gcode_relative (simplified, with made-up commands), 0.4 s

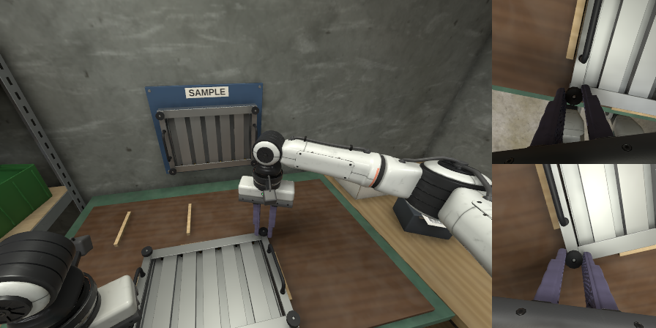R 503 -175 61, 0 0 -100, 45 89 0, 25. L 318 149 60, 0 0 -100, 28 -96 0, 24. Base. Camera 157 -25 506, 82 -24 -52, -28 -96 0

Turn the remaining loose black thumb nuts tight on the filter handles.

T1 G91 G1 X0.0 Y0.0 Z0.0 A0.0 B0.0 C-41.0 S0.3
T2 G91 G1 X0.1 Y-0.3 Z-0.3 A0.1 B-0.4 C-42.1 S0.4
